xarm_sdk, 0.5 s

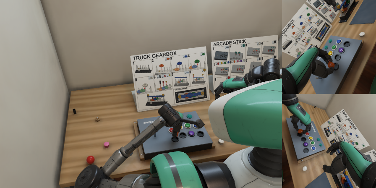R 421 -147 205, 0 0 -100, 80 61 0, 45, tips 15 17 124, 24 76 126, 6 77 125, -10 40 66, -21 39 60. L 397 70 97, 0 1 -100, -86 51 0, 17, tips 15 -30 124, 24 -63 125, 7 -62 125, -10 -43 56, -22 -42 51. Base. Camera -159 308 789, 77 -13 -63, -18 -98 -2
right.set_servo_cartesian([420.7, -146.7, 205.0, -180.0, -0.1, 127.3])
right.set_gripper_position(397)
right.move_thumb(14.9, 17.0, 124.4)
right.move_index(23.8, 76.3, 125.6)
right.move_middle(5.9, 77.4, 125.0)
right.move_ring(-9.7, 40.1, 66.0)
right.move_little(-21.0, 38.7, 59.9)
left.set_servo_cartesian([397.0, 70.4, 97.4, 179.7, 0.3, -120.4])
left.set_gripper_position(149)
left.move_thumb(15.2, -30.5, 124.2)
left.move_index(23.8, -62.6, 125.0)
left.move_middle(6.7, -62.1, 125.3)
left.move_ring(-10.1, -42.9, 55.7)
left.move_little(-22.0, -41.5, 50.6)
base.move(0.0, 0.0, 0.0)

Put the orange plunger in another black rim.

right.set_servo_cartesian([420.7, -146.5, 205.1, -180.0, -0.1, 127.3])
right.set_gripper_position(399)
right.move_thumb(15.2, 16.5, 124.7)
right.move_index(23.8, 76.4, 125.7)
right.move_ring(-9.8, 40.3, 65.5)
right.move_little(-20.7, 38.6, 60.0)
left.set_servo_cartesian([396.1, 69.3, 81.6, 179.8, 0.0, -120.7])
left.set_gripper_position(18)
left.move_thumb(16.1, -42.9, 120.5)
left.move_index(22.7, -57.1, 123.6)
left.move_middle(6.3, -56.7, 122.8)
left.move_ring(-10.2, -43.1, 55.6)
left.move_little(-21.2, -40.7, 51.1)
